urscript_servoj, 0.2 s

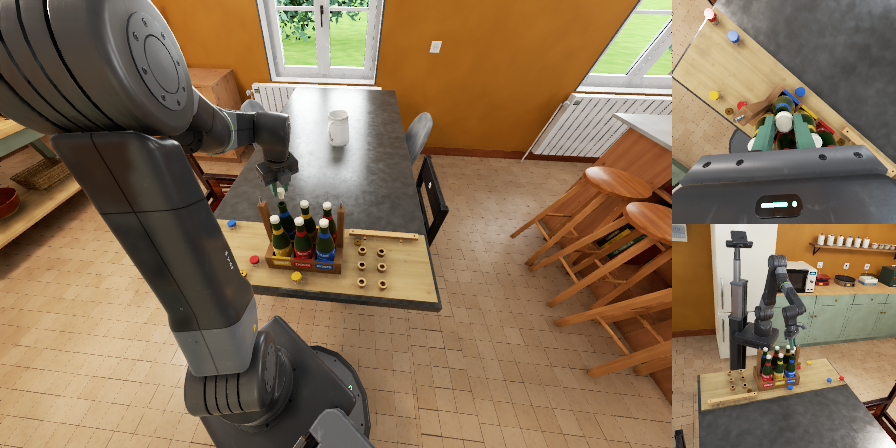R joints 44 25 89 10 55 -39, 388 -365 302, 25 -5 -97, -17 -99 1, 26. Torso joints 484. Base. Head -49 48. Camera -117 -60 763, 44 -50 -74, -75 -66 0
servoj([0.7714, 0.4282, 1.5460, 0.1740, 0.9517, -0.6861])
rq_move(194)
set_torso([0.484])
set_base([0.000, 0.000, 0.0000])
set_head([-0.8526, 0.8381])

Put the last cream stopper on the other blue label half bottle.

servoj([0.7631, 0.4354, 1.5602, 0.1783, 0.9295, -0.6843])
rq_move(216)
set_head([-0.8503, 0.8370])
